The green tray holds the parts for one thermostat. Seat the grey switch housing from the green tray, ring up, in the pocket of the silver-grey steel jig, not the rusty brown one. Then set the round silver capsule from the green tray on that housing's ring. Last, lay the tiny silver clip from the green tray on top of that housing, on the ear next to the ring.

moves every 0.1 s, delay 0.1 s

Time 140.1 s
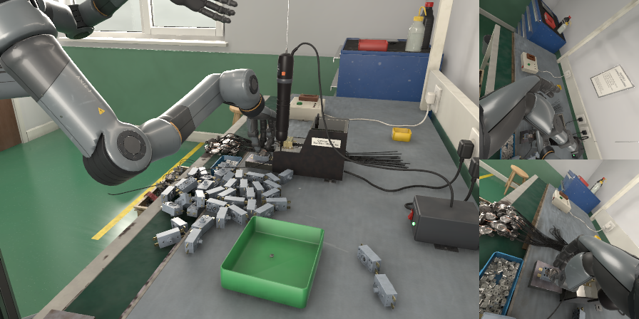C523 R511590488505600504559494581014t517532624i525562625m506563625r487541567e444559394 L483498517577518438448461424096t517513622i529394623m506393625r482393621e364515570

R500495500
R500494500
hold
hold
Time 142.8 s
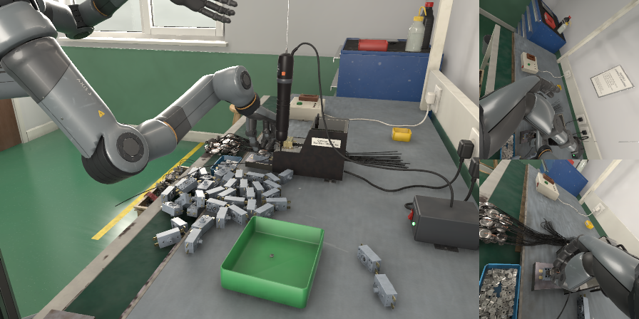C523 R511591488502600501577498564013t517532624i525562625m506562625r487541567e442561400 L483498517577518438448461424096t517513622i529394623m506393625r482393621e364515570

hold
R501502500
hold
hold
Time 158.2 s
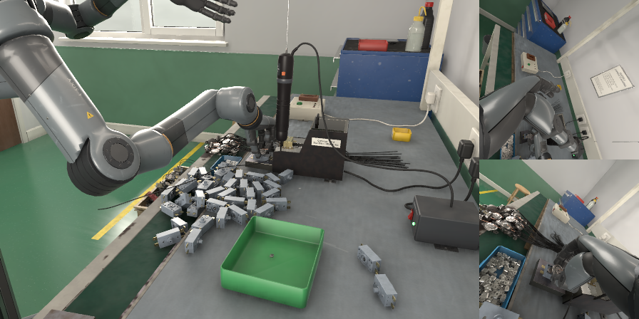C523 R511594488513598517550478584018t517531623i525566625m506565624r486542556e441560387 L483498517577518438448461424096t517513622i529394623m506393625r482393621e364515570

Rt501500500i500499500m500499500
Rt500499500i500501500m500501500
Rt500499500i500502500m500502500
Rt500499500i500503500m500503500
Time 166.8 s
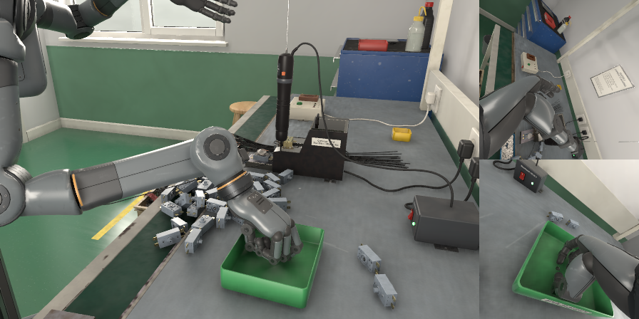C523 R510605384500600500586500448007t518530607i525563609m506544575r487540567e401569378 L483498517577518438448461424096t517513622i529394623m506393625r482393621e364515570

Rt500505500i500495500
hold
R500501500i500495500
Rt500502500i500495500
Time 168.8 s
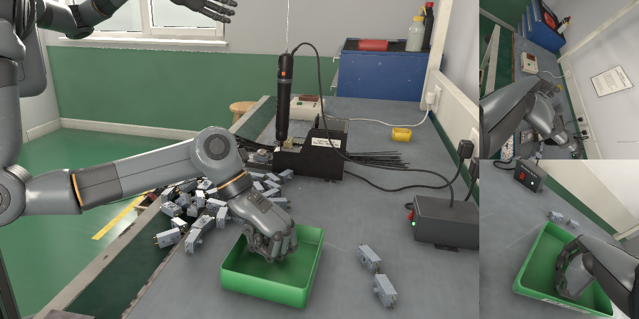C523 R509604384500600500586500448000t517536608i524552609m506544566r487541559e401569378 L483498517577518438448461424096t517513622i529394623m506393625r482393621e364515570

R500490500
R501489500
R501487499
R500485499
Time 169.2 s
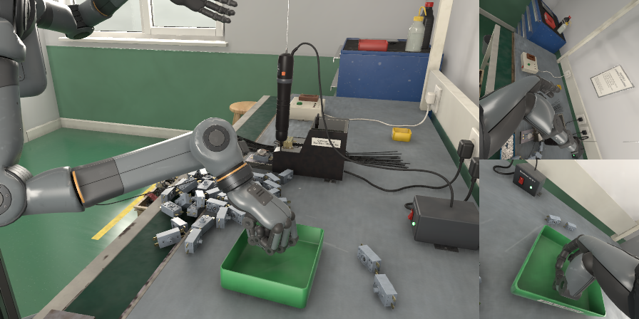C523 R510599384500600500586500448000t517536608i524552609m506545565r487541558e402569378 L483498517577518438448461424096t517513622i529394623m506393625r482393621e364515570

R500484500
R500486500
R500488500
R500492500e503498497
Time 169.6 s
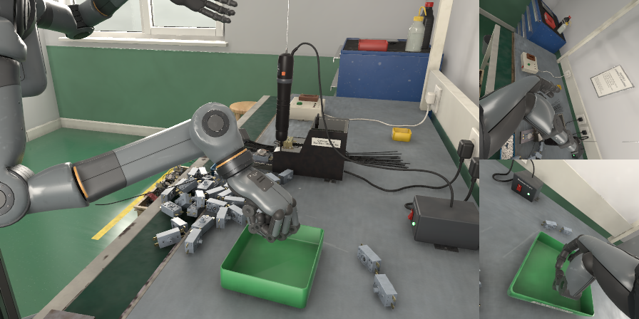C523 R510593383500600500586500448000t517536608i524552609m506545565r487541558e403569378 L483498517577518438448461424096t517513622i529394623m506393625r482393621e364515570

Re502498497
hold
hold
hold
R499496503
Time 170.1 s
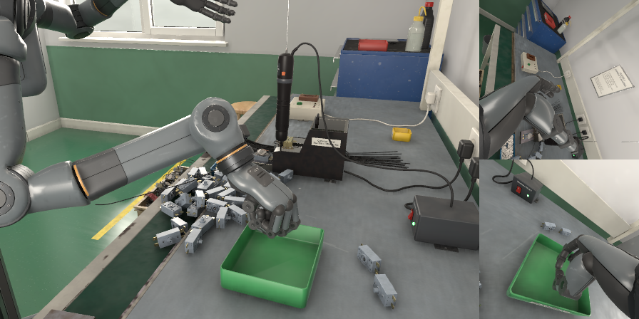C523 R510592384500600500586500448000t517536608i524552609m506545565r487541558e403569377 L483498517577518438448461424096t517513622i529394623m506393625r482393621e364515570

R497490507
R495482514
R493477523498498499500
R492477537493493495500
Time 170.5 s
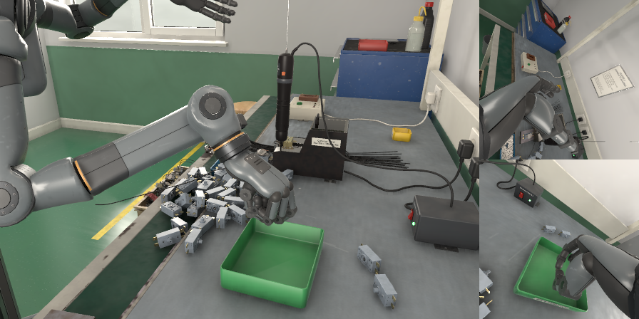C523 R508586389501600499586499449000t517536608i524552609m506545565r487541558e405569379 L483498517577518438448461424096t517513622i529394623m506393625r482393621e364515570

R490480548489487492500e497500499
R488483555487484490500e497499496
R488485556487484489500e501499497
R489486556487483488500e506499498
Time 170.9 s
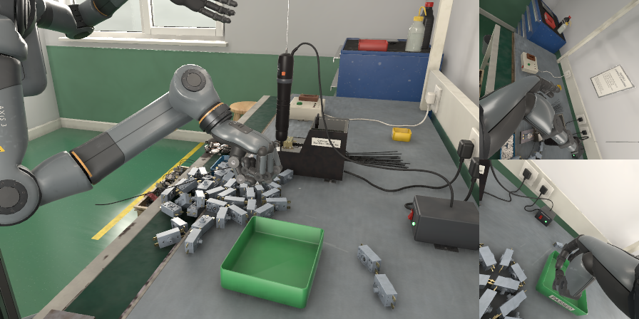C523 R504578411517597482593478470000t517536608i524552609m506545565r487541558e404569378 L483498517577518438448461424096t517513622i529394623m506393625r482393621e364515570

R489486556487483489500e511500500
R489487555487483489500
R489488556487483490500
R491493556488481492500
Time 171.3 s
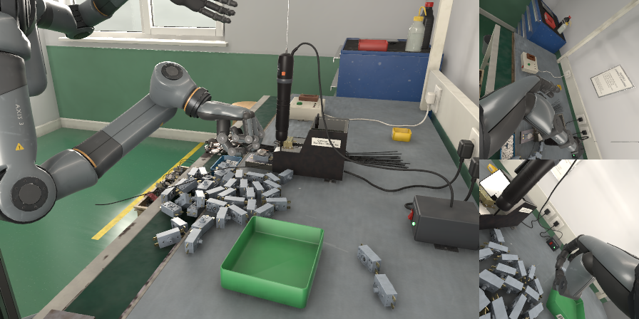C523 R500572432536589472592461496000t517536608i524552609m506545565r487541558e408569379 L483498517577518438448461424096t517513622i529394623m506393625r482393621e364515570

R493499556491479495500
R497508553495477501500e519498507
R500515553497475505500e520497507
R502519552498475508500t502504497r500501500e520497509
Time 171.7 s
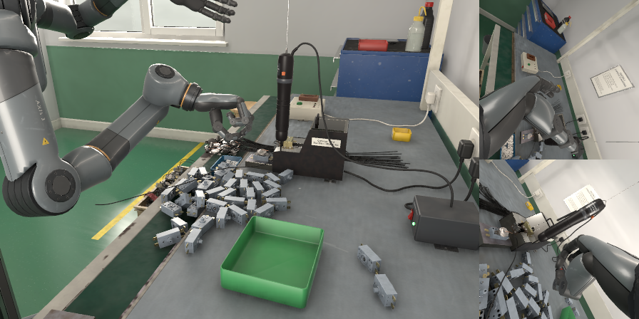C523 R499573455549584474586459530000t517536608i524552609m506545565r487541558e416569383 L483498517577518438448461424096t517513622i529394623m506393625r482393621e364515570

R503521551499475509500
R506522550500476509500
R508522547500479509500
R513521539500487506500
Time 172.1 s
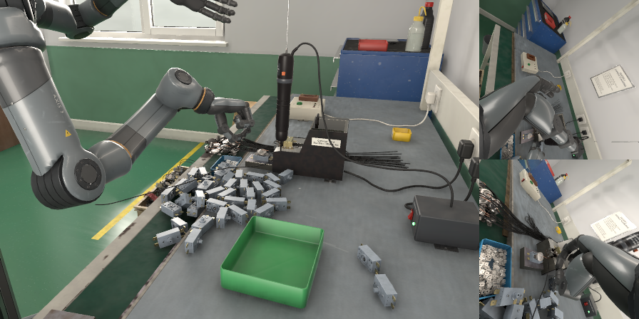C523 R500582478545589488575470559000t517536607i524552609m506545565r487542558e425568388 L483498517577518438448461424096t517513622i529394623m506393625r482393621e364515570

R516519530501494503500
R514514519
R509508511
R504504504
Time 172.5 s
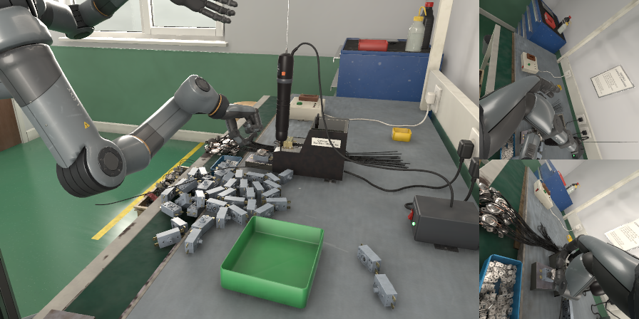C523 R506589490542590492570473566000t517536607i524552609m506545565r487542558e432566397 L483498517577518438448461424096t517513622i529394623m506393625r482393621e364515570

hold
R501500500
hold
R500500500
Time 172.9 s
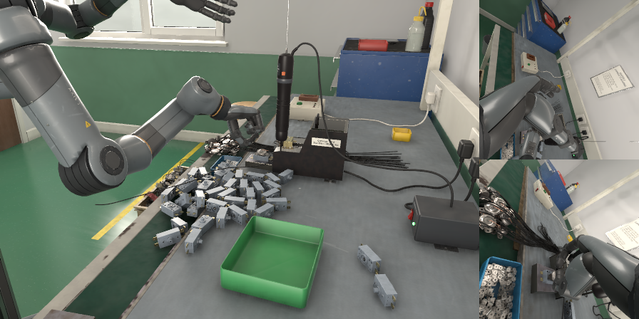C523 R506589490542590493570472566000t517536607i524552609m506545565r487542558e432566397 L483498517577518438448461424096t517513622i529394623m506393625r482393621e364515570

hold
R500500499
R502503499
R504507498
R505509498
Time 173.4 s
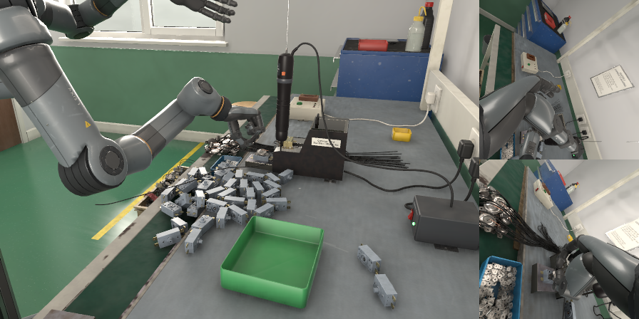C523 R507591490542590493570472566000t517536607i524552609m506545565r487542558e432566397 L483498517577518438448461424096t517513622i529394623m506393625r482393621e364515570

R505509498
R504508499
R502506499
R501504500
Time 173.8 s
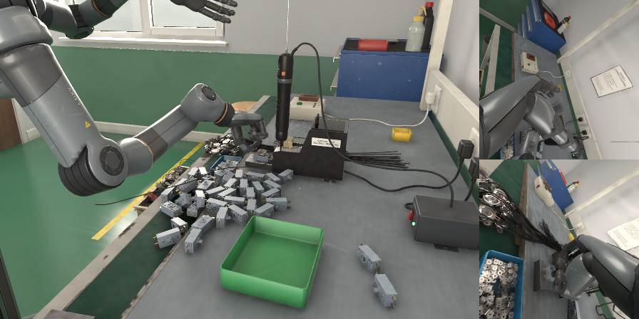C523 R509594490542590493570472565000t517536607i524552609m506545565r487542558e432566397 L483498517577518438448461424096t517513622i529394623m506393625r482393621e364515570

hold
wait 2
R500501500
R500502499
hold
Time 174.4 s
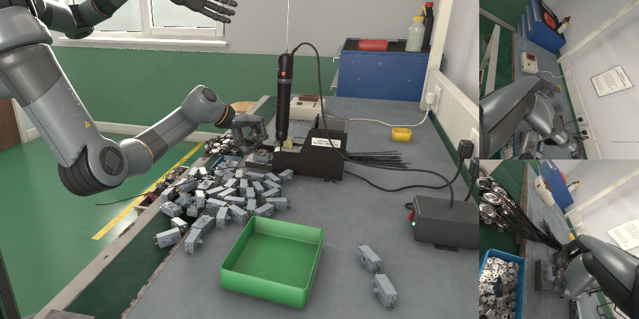C523 R509595490542590493570472565000t517536607i524552609m506545565r487542558e432566397 L483498517577518438448461424096t517513622i529394623m506393625r482393621e364515570

hold
hold
hold
hold
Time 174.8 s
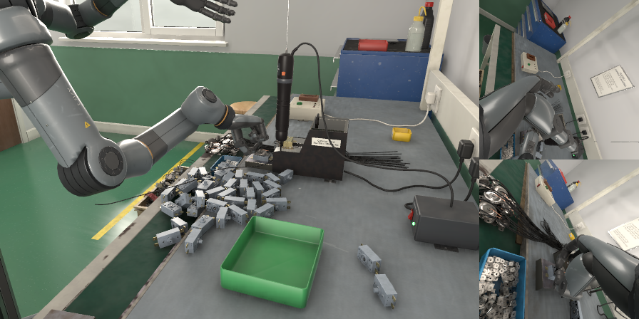C523 R509595489542590493570472565000t517536607i524552609m506545565r487542558e432566397 L483498517577518438448461424096t517513622i529394623m506393625r482393621e364515570

R501501500
hold
R500501500
hold
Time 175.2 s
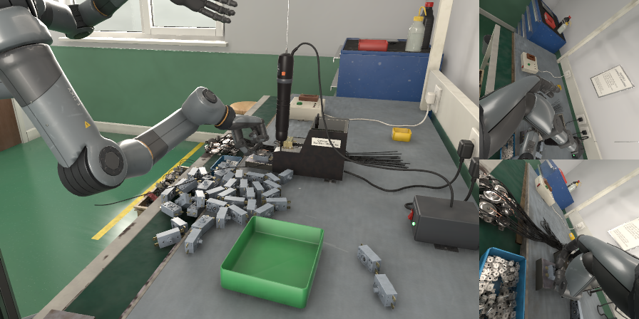C523 R509596489542590493570472565000t517536607i524552609m506545565r487542558e432566397 L483498517577518438448461424096t517513622i529394623m506393625r482393621e364515570

hold
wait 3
Rt501502499i500498499
Rt500501500i500499500
Rt500499500i500501500
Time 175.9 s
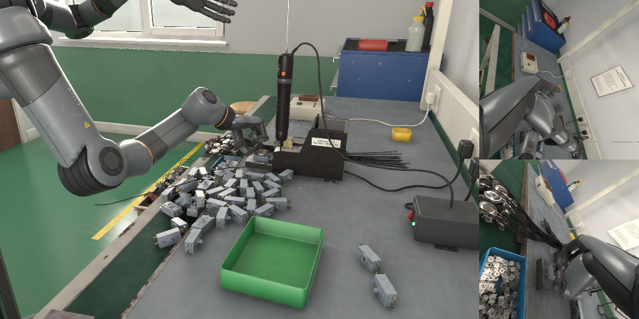C523 R509596489542590493570472565000t518535607i524552609m506545565r487542558e432566397 L483498517577518438448461424096t517513622i529394623m506393625r482393621e364515570

Rt500498500i500502500
Rt500497500i500503500
Rt500496500i501507500m500499504r500499503
Rt500498500m500499507r500499505
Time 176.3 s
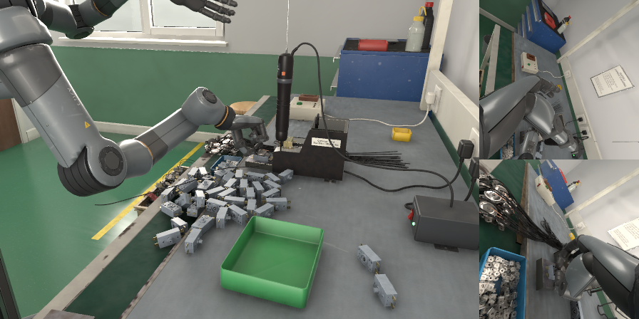C523 R509596489542590493570472565000t517533607i525554609m506545565r487542558e432566397 L483498517577518438448461424096t517513622i529394623m506393625r482393621e364515570

Rt500500501m500499507r500499505
Rm500500505r500499505
Rt500501500m500500503r500499504
Rm500500502
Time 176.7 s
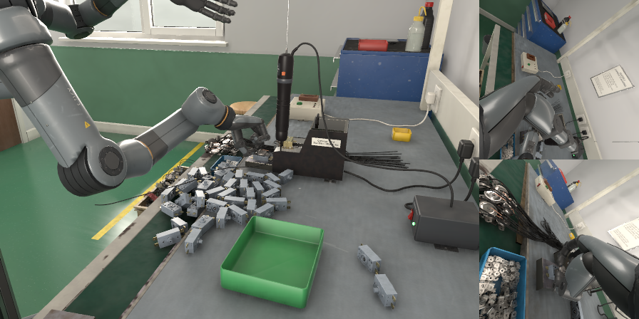C523 R509596489542590493570472565003t517533608i525560609m506544574r487540566e432566397 L483498517577518438448461424096t517513622i529394623m506393625r482393621e364515570

hold
Rm500500501
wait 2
R499496500
R498492500
R497489499
R495487499e503498497
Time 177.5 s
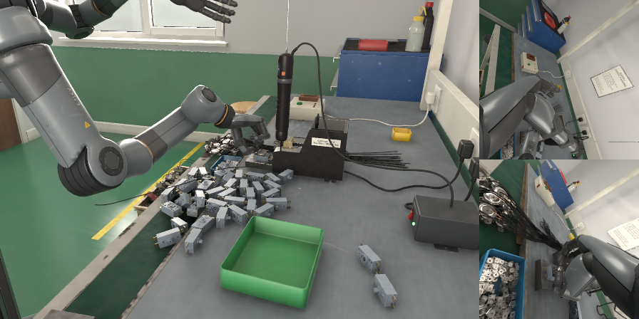C523 R509594489542590493570472565002t517533607i525560609m506544575r487540566e432566397 L483498517577518438448461424096t517513622i529394623m506393625r482393621e364515570

R492482500
R489478501
R489481501
R492487500
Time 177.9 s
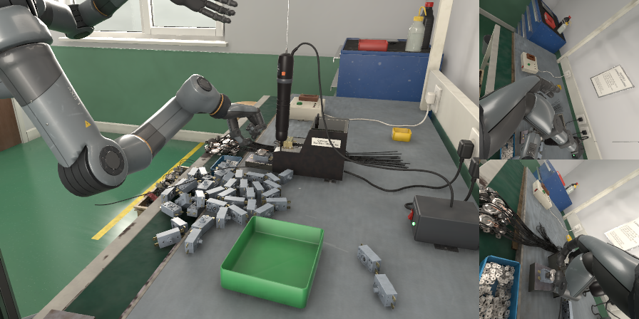C523 R505586489542590493570472565002t517533607i525560609m506544575r487540566e432566396 L483498517577518438448461424096t517513622i529394623m506393625r482393621e364515570

R496493500
hold
hold
hold
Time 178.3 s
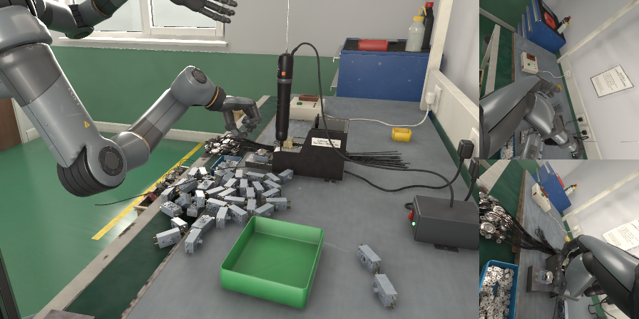C523 R503583489542590493570472566002t517533607i525560609m506544575r487540566e432566396 L483498517577518438448461424096t517513622i529394623m506393625r482393621e364515570

R497497497500501499500t500497500i500503500
R491494494501503498500t500492500i501509500
R483490488501506498500t500488499i501514500
R476484483501508497500t500485502i502516502
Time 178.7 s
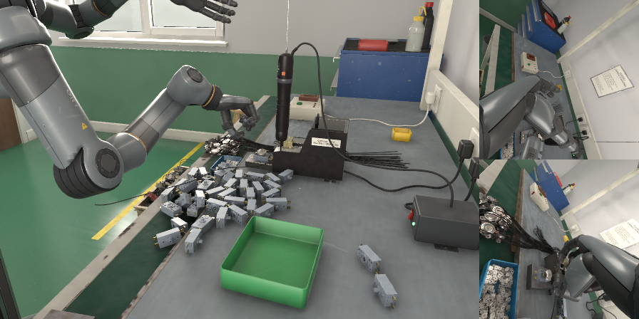C523 R500581487544590492573470562014t517526607i526568609m506544575r487540566e429567395 L484498517577518438448461424096t517513622i529394623m506393625r482393621e364515570

R470480479502510495500t499483509i501517509
R466478477502511494500t500483515i501514515e478506489
R465478476502512495500t500482513i501516512e479505490
R466478475502512495500t500483507i501516506
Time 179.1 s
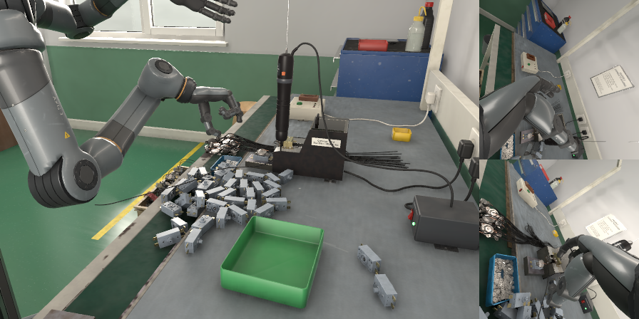C523 R486572477549586487579463549047t517504622i528590624m506544575r487540566e419570390 L483498517576518438448461424096t517513622i529394623m506393625r482393621e364515570

R469479477501511495500t500485501i501512501
R473482481501510496500i501509499
R480487486501507497500t500494498
R487492491500505498500
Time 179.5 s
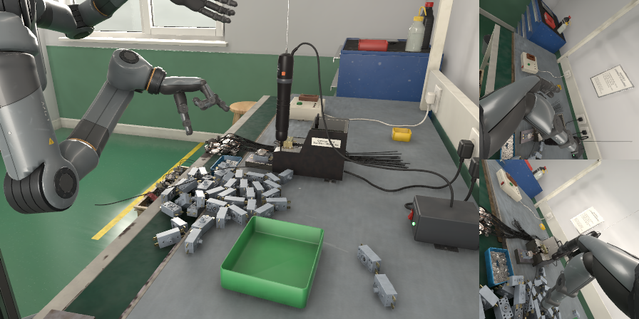C523 R475564469552584483582457537068t517489623i529604624m506544575r487540566e412571388 L483498517577518438448461424096t517513622i529394623m506393625r482393621e364515570

hold
hold
R500500500
hold
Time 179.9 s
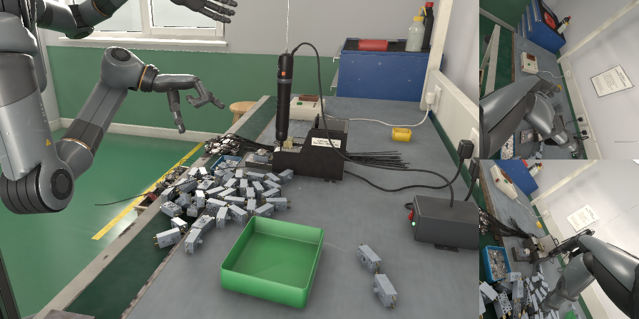C523 R473563467552583481583456535070t517487622i529603624m506544575r487540566e411571388 L483498517577518438448461424096t517513622i529394623m506393625r482393621e364515570

hold
hold
hold
hold
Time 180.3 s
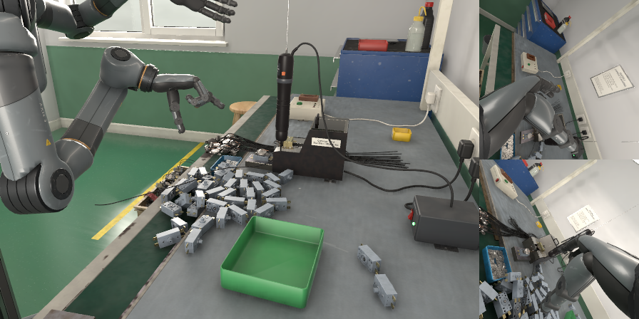C523 R473563467552583481583456535070t517487622i529603624m506544575r487540566e411571388 L483498517577518438448461424096t517513622i529394623m506393625r482393621e364515570

hold
hold
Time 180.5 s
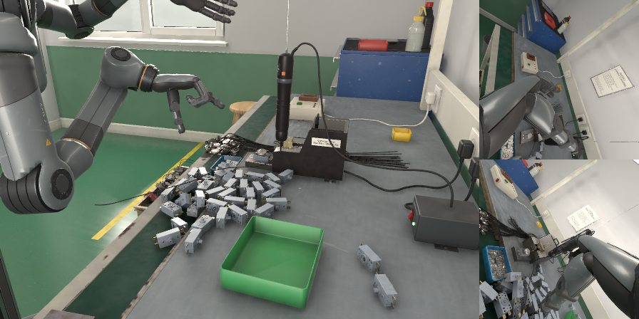C523 R473563467552583481583456535070t517487622i529603624m506544575r487540566e411571388 L483498517577518438448461424096t517513622i529394623m506393625r482393621e364515570

hold
hold
hold
hold
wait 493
done
